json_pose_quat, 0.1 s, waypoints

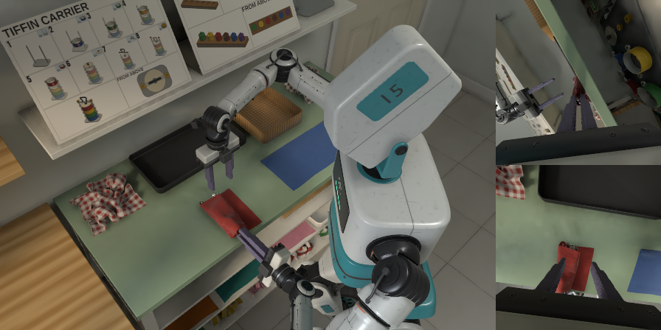R 463 -214 892, -1 0 -100, -74 -67 1, 62. L 388 -70 806, 67 -75 0, 27 23 -93, 11. Base. Camera 360 675 1942, 1 -67 -74, -100 -2 0
{"right": {"position": [0.463, -0.214, 0.892], "rotation": [0.002, 0.915, -0.403, -0.002], "gripper": 0.062}, "left": {"position": [0.388, -0.070, 0.806], "rotation": [0.369, -0.128, 0.694, -0.605], "gripper": 0.011}, "base": [0.000, 0.000, 0.000]}

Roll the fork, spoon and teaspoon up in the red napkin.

{"right": {"position": [0.464, -0.214, 0.892], "rotation": [0.000, 0.914, -0.405, 0.000]}, "left": {"position": [0.388, -0.069, 0.806], "rotation": [0.399, -0.097, 0.701, -0.583], "gripper": 0.006}, "base": [0.000, 0.000, 0.001]}
